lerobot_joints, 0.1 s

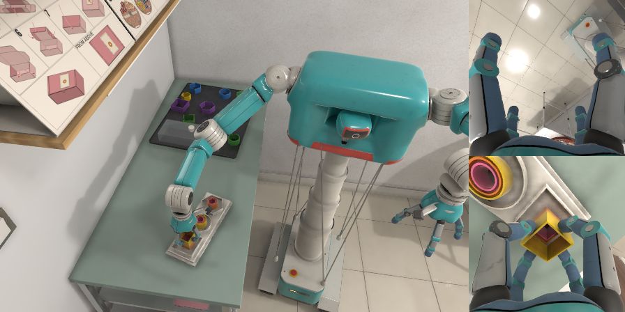R joints 40 44 -23 62 52 -93 14, 528 -452 933, 0 1 -100, 99 -12 0, 41, tips 0 -27 123, 27 0 123, 0 28 123, -28 0 123. L joints 87 54 -60 94 -81 104 -31, 474 213 1223, 0 0 -100, 0 -100 0, 126, tips 0 73 123, 73 0 123, 0 -73 123, -73 0 123. Torso joints 581. Base. Camera 1078 -105 1929, -68 -22 -69, -31 95 1
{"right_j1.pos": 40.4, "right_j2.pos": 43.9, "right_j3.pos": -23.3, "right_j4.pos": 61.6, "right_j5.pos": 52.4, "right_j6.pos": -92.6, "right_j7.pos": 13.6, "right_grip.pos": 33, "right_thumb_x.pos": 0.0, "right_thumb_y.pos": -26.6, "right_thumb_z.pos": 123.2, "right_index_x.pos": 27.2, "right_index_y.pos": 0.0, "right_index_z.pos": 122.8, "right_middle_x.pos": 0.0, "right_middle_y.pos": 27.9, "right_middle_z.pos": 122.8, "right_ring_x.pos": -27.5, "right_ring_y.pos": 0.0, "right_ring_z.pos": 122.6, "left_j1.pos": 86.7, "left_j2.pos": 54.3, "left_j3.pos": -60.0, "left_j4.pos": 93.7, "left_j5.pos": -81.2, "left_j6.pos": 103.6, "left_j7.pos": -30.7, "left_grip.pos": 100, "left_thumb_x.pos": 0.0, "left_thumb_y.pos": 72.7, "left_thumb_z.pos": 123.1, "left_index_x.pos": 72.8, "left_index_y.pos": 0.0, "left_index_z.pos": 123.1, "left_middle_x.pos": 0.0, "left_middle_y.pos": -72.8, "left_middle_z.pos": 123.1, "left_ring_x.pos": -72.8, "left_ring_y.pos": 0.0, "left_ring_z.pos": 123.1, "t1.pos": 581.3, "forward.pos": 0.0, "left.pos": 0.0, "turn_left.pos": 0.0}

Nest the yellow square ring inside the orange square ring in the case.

{"right_j1.pos": 40.2, "right_j2.pos": 42.9, "right_j3.pos": -23.8, "right_j4.pos": 59.3, "right_j5.pos": 51.7, "right_j6.pos": -90.6, "right_j7.pos": 12.6, "right_grip.pos": 21, "right_thumb_x.pos": 0.0, "right_thumb_y.pos": -15.0, "right_thumb_z.pos": 118.8, "right_index_x.pos": 11.1, "right_index_y.pos": 0.0, "right_index_z.pos": 116.7, "right_middle_x.pos": 0.0, "right_middle_y.pos": 11.2, "right_middle_z.pos": 116.5, "right_ring_x.pos": -11.5, "right_ring_y.pos": 0.0, "right_ring_z.pos": 116.6, "left_j1.pos": 86.7, "left_j2.pos": 54.2, "left_j3.pos": -60.0, "left_j4.pos": 93.6, "left_j5.pos": -81.2, "left_j6.pos": 103.6, "left_j7.pos": -30.8, "left_grip.pos": 100, "left_thumb_x.pos": 0.0, "left_thumb_y.pos": 72.7, "left_thumb_z.pos": 123.1, "left_index_x.pos": 72.8, "left_index_y.pos": 0.0, "left_index_z.pos": 123.1, "left_middle_x.pos": 0.0, "left_middle_y.pos": -72.8, "left_middle_z.pos": 123.1, "left_ring_x.pos": -72.8, "left_ring_y.pos": 0.0, "left_ring_z.pos": 123.1, "t1.pos": 581.3, "forward.pos": 0.0, "left.pos": 0.0, "turn_left.pos": 0.0}
